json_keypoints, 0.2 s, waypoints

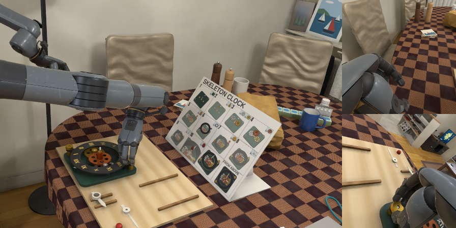R 546 -274 65, 1 -3 -100, -79 -61 1, 14, tips 13 31 122, 25 62 124, 6 62 124, -14 43 56. L 496 167 175, 18 -51 -84, -87 -48 10, 13, tips 16 -26 123, 25 -67 125, 6 -43 74, -13 -40 67. Base. Camera -11 -1092 736, 59 68 -44, 79 -61 11
{"right": {"points": [545.2, -270.8, 185.0, 559.5, -263.6, 64.8, 532.2, -284.6, 65.3], "thumb": [12.6, 31.0, 122.2], "index": [24.9, 61.8, 124.0], "middle": [5.6, 62.1, 123.7], "ring": [-13.6, 42.7, 56.1]}, "left": {"points": [474.2, 227.5, 276.1, 481.9, 158.9, 176.6, 510.5, 174.8, 173.3], "thumb": [16.3, -25.6, 123.4], "index": [25.3, -66.9, 125.0], "middle": [5.6, -43.3, 74.4], "ring": [-13.1, -40.3, 66.7]}, "base": [0.0, 0.0, 0.000]}

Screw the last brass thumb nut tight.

{"right": {"points": [544.1, -270.5, 185.5, 556.0, -256.7, 65.3, 534.2, -288.6, 65.7], "thumb": [12.1, 28.5, 122.4], "index": [24.9, 63.2, 124.1], "middle": [5.6, 64.8, 124.1], "ring": [-13.2, 41.1, 57.4]}, "left": {"points": [474.6, 229.3, 276.0, 481.5, 159.5, 177.2, 510.7, 175.6, 173.6], "thumb": [16.4, -25.5, 123.5], "index": [24.7, -67.0, 125.0], "middle": [5.6, -43.3, 74.5], "ring": [-13.1, -40.3, 66.8]}, "base": [0.1, 0.0, 0.000]}
